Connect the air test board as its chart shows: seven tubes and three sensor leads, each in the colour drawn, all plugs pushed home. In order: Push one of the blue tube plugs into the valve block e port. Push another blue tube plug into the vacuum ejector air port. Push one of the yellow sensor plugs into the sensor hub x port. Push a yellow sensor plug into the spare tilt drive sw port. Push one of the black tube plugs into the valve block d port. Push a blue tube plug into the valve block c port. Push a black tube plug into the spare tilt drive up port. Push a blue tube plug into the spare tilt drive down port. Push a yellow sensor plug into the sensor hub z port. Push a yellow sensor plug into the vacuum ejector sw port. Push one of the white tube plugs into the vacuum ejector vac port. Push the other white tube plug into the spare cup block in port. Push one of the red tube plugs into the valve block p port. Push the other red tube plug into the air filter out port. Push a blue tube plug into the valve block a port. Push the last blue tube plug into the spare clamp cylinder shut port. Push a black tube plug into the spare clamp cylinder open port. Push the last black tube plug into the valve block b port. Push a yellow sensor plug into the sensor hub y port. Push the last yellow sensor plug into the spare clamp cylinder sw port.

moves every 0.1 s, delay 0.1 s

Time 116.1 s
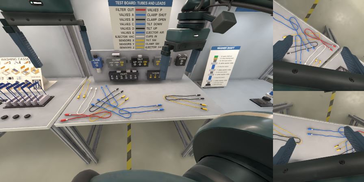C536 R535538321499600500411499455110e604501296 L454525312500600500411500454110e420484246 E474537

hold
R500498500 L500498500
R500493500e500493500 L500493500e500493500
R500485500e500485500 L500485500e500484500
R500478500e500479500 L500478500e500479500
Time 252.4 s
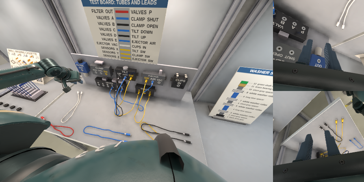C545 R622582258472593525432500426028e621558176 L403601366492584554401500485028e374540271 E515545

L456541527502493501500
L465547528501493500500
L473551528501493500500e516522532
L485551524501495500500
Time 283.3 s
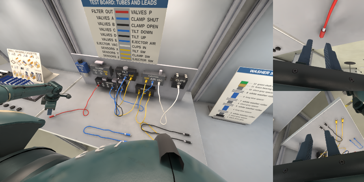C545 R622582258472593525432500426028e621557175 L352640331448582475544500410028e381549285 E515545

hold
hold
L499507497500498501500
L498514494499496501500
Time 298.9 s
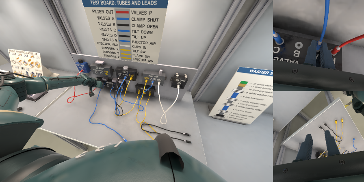C544 R622582259472593526432500426028e621558177 L427636394513582556403499523011e395554303 E515545

L510497521505501498500
hold
hold
hold
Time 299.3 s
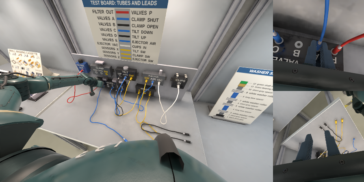C544 R622582259472593526432500426028e621558177 L427636395512582556403499523011e396555305 E515545

L504498508503500498500
L500499501502500499517
L500499500
hold
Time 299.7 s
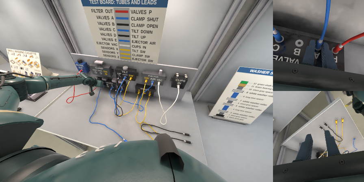C545 R622582258472593525432500426028e621558176 L427636394513581557403499523025e394554302 E515545

hold
L499499498
L498495492
L496488483499501500500
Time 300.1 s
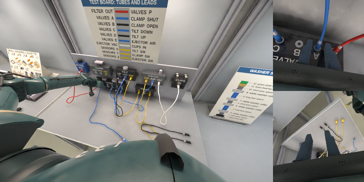C545 R622582258472593525432500426028e621558176 L427635392513581557403500523028e393554301 E515545

L492478468499505500500
L490472454499511501500
L492471442497519502500
L498472436495527503500
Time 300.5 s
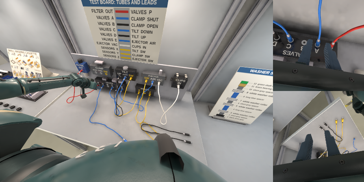C545 R622582258472593525432500426028e621558176 L424626378518582554406499533028e384549291 E515545

L507477433494533504500
L515482431494536504500
L524488431495537505500
L531493433496537504500
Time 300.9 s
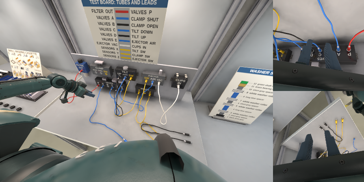C545 R622582258472593525432500426028e621558176 L429616346536588532436499577028e374541268 E515545

L538497436497537503500
L543501440498536502500
L548506443499536500500
L551510446500535497500
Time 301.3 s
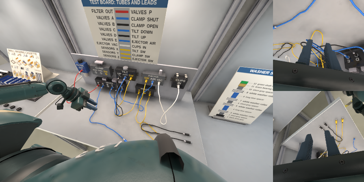C545 R622582258472593525432500426028e621558176 L447616321545589508483499599028e373541267 E515545

L553514450499534495500
L554518453499534494500e515516542
L554523458498534494500e524520552
L551528463498533494500e533523557
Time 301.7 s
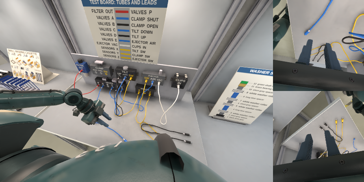C545 R622582258472593525432500426028e621558176 L470623301550585483533500594028e379547283 E515545

L542534471497528495500
L530536480498522497500
L516530490499512499500
L506521497
